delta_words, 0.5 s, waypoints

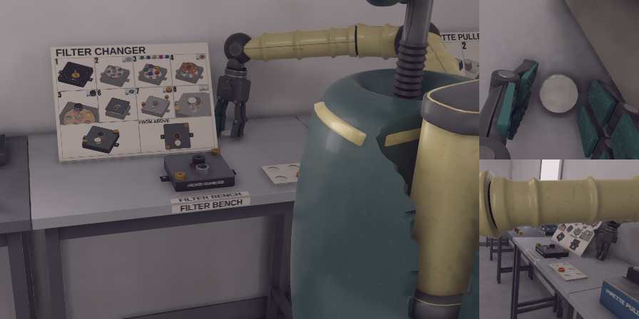R -5 692 1755, -10 98 -14, -83 0 56, 52. Base. Camera 717, 2 41 91, 100 -4 0

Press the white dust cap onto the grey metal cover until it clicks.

R right 0 close 32 B500500500
